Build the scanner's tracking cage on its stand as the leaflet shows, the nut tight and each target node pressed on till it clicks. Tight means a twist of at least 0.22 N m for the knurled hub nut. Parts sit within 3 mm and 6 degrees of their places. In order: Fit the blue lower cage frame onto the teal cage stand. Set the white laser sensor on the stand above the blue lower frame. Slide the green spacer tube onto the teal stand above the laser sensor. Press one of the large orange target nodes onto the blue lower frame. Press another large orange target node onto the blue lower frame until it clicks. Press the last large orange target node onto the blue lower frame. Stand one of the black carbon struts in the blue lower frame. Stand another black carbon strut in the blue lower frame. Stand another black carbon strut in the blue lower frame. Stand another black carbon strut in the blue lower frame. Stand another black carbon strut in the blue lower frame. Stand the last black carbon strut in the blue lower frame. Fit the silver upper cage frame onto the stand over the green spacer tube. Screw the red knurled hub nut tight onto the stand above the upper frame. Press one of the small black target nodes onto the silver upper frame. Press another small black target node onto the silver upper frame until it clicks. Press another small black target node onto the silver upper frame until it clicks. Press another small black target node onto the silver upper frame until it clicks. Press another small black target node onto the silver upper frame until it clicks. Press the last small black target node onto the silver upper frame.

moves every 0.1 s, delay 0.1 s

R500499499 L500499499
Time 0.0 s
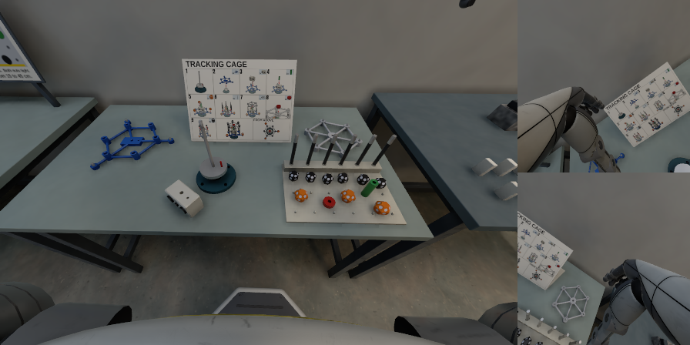C550 R580510361500600500503500600104t509490633i525612635m507613635r489613631e633507287 L444510377500600500497500400104t509510633i525388635m506387635r489387631e382505305

B500504501
B500514502
B501529504
B501543507
L491501499 B501553509
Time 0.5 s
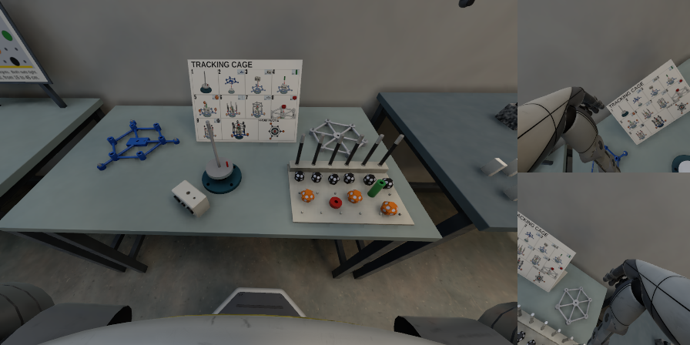C550 R579511361499600500503500600104t509490633i525612635m507613635r489613631e630507288 L444509377499600500497500400104t509510633i525388635m507387635r489387631e380505305

B501560510
B501563510
B501562510
B501557510
B501549509
